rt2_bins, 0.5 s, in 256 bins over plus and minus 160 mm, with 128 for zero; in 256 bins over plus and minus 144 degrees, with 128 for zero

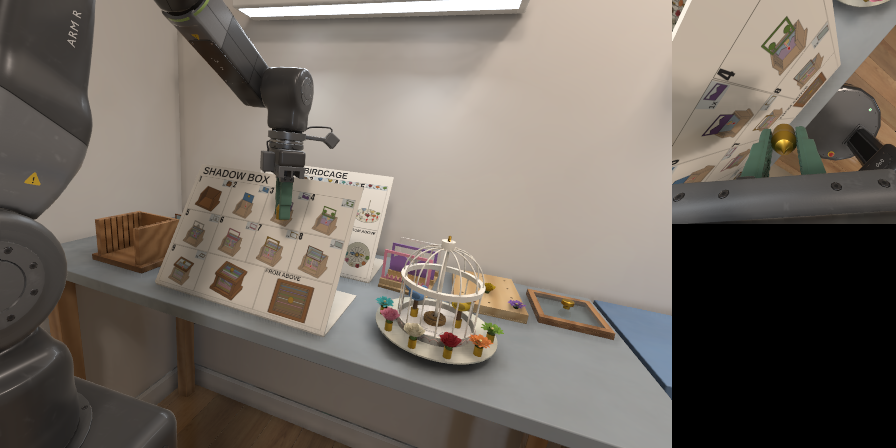R 501 -89 1010, 0 1 -100, -79 -61 0, 25. Base. Camera -93 -362 1162, 93 26 -25, 29 -95 9

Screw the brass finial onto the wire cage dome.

0 137 33 141 128 128 128 215 128 128 128
